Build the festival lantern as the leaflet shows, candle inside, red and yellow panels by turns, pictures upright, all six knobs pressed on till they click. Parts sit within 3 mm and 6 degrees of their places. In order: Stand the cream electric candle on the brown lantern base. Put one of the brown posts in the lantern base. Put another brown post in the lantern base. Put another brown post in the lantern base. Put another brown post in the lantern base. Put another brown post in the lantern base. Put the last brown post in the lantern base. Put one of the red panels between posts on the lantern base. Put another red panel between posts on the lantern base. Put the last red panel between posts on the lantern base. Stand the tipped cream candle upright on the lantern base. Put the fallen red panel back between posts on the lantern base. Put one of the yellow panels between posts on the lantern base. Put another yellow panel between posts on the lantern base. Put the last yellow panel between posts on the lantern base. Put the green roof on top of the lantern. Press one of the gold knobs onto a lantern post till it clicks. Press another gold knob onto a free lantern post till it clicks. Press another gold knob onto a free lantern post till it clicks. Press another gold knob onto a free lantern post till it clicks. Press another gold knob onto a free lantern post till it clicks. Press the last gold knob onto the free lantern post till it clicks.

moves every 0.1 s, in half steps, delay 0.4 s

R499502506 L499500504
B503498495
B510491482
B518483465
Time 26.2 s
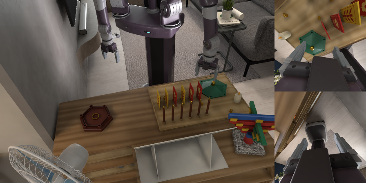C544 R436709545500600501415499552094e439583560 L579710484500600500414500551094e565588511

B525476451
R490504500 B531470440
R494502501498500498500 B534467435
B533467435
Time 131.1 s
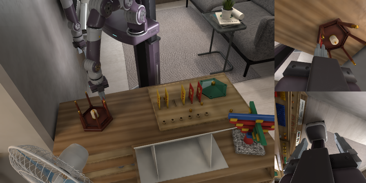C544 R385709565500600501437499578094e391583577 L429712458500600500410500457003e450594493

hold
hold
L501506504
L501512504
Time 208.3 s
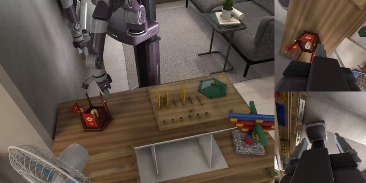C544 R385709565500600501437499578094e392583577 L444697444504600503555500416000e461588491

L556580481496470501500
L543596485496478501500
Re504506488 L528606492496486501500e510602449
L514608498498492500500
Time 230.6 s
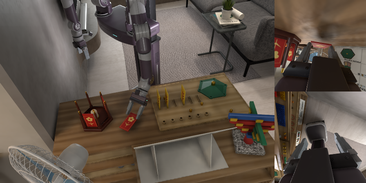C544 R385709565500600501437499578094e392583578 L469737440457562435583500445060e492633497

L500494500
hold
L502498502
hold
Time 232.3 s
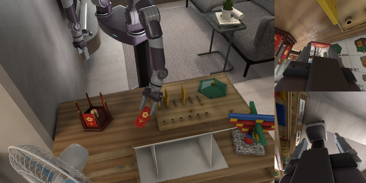C544 R385709565500600501437499578094e392583578 L492721435463584460574501433060e504611491

L574460518523518473500
L573458522521518473500
L573456526521518473500
L574456530521518471500
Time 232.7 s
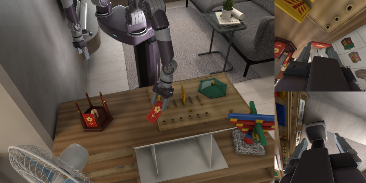C544 R385709565500600501437499578094e392583578 L509711435475594479565501424060e509599487

L571456534519520471500
L569456536517520470500
L568458540517518470500
L568462544515518470500
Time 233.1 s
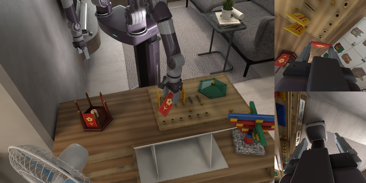C544 R385709565500600501437499578094e392583578 L524702439492600497554502416060e511593488

L567466548515518470500
L565470551513518468500
L564478557513518468500
L563488561511518467500
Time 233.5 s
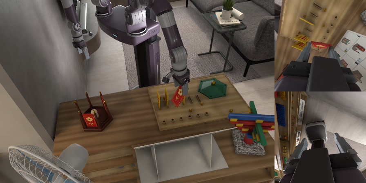C544 R385710565500600501437499578094e392583578 L541692448516598509541502409060e511586492

L562506565511518467500
L560526567509516467500
L551554561507514471500
L538576551506510477500
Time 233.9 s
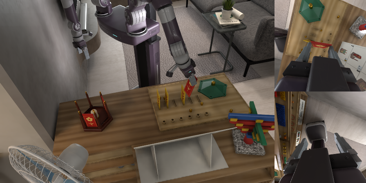C544 R385710565500600501437499578094e392583578 L555687459539591514529502404060e511583496

L524590536505506485500
L512590524502504490500
L504574515
L500552510
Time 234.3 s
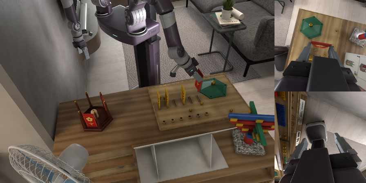C544 R385709565500600501437499578094e392583578 L565695470557581514520503402060e514587497

L499534508498502500500
L499522506
L499516506
L499510504
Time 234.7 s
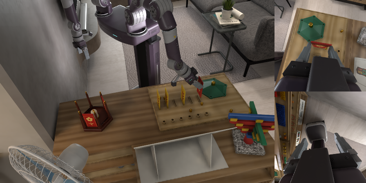C544 R385709565500600501437499578094e392583578 L568713473562577515519504402060e518605492

hold
hold
hold
hold
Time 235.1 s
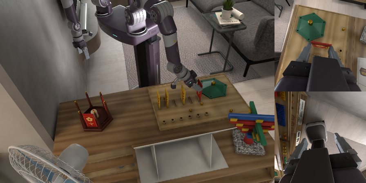C544 R385709565500600501437499578094e392583578 L568717473562577514518503402060e518608492

hold
L501502506
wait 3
L501502508
L502506511500502500500
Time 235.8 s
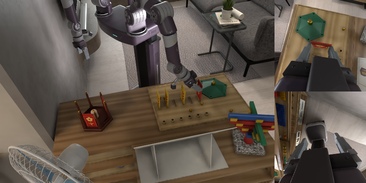C544 R385709565500600501437499578094e392583578 L568718474562577514518503402060e518608492

L502508511
L501508508
L501504506
hold
hold
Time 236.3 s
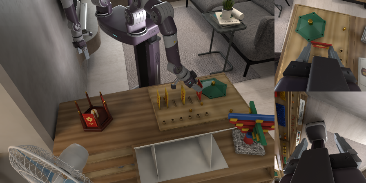C544 R385709565500600501437499578094e392583578 L568718474562577513517503401060e519609492

L501504504
L501508504
L501510504
L501512504
hold
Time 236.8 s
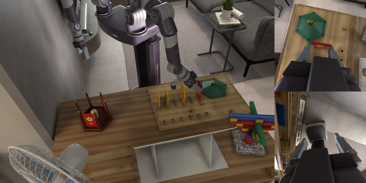C544 R385709565500600501437499578094e392583578 L568719475562577513517503401060e519609492

hold
hold
L499506504
L499512504
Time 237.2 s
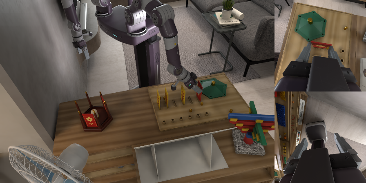C544 R385709565500600501437499578094e392583578 L569721474562577513517503402060e519612492

L501510504
L499506504
hold
hold
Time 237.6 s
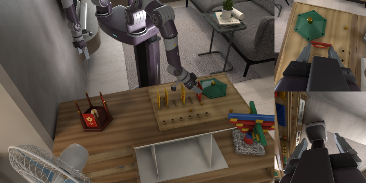C544 R385709565500600501437499578094e392583578 L568723474562577513517503402060e519612491

hold
L501504504
L501502504500500502520
hold
hold
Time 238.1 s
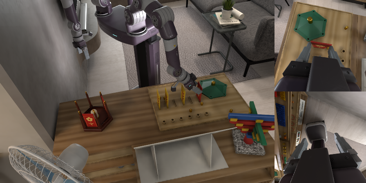C544 R385710565500600501437499578094e392583578 L568723474563577513517503402060e519613491

L499498506
hold
hold
hold
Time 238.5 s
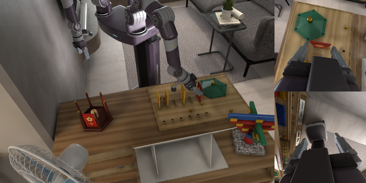C544 R385710565500600501437499578094e392583578 L569723474562577514517503402080e519613491

hold
L501478504
L501454504
L501436506506504503500
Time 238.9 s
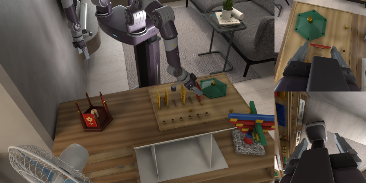C544 R385709565500600501437499578094e392583578 L568723474562577513517503402080e519613491

L501430506511508506500
L503446507518512511500
L505468507526518514500
L505486507528520517500
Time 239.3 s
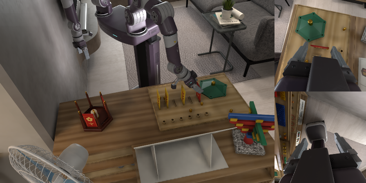C544 R385710565500600501437499578094e392583578 L569714474562577514516505401080e518605493

L503494507527520519500
L501496508525520520500
L501498508521522522460
L503500507518522523460
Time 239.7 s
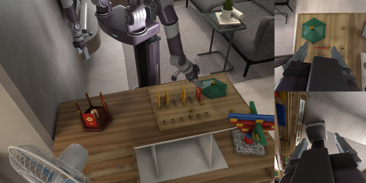C544 R385710565500600501437499578094e392583578 L569706475557580519504520402080e519598494

L503500507518522523464
L503502507516524523500
L501504506514526525500
L501506504512526526500
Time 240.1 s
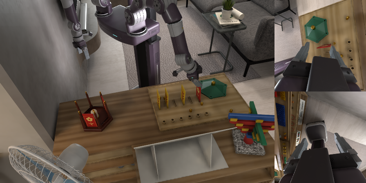C544 R385709565500600501437499578094e392583578 L569706475547585525484536408056e522596493

L501506504510526526500
L501506504506526527500
L501504504504526527500
L501506504502528525500
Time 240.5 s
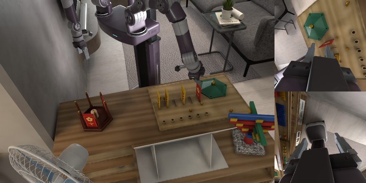C544 R385709565500600501437499578094e392583578 L569706476536589528461541418036e525596494

L501506504500530524500
L502506502496530524500
L502506502494530523500
L502506502492530521500
